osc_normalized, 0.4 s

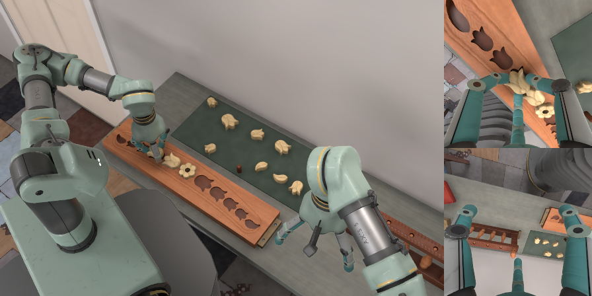R 413 -182 252, 0 0 -100, 0 100 0, 142, tips 0 -82 147, 71 41 147, -71 41 147. L 296 356 50, -1 0 -100, 97 26 0, 34, tips 0 24 147, 21 -13 147, -23 -13 147. Base. Camera 67 -439 1134, 29 51 -81, 82 -57 -7

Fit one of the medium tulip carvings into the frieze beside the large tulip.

[0.000, 0.000, 0.000, 0.000, 0.000, 0.000, -1.00, 0.000, 0.000, 0.000, 0.000, 0.000, 0.000, 0.000, 0.000, 0.000, 0.008, -0.003, -0.015, -0.014, -0.003, 0.042, 0.73, 0.000, 0.000, 0.000, 0.000, 0.000, 0.000, 0.000, 0.000, 0.000, 0.000, 0.000, 0.000]
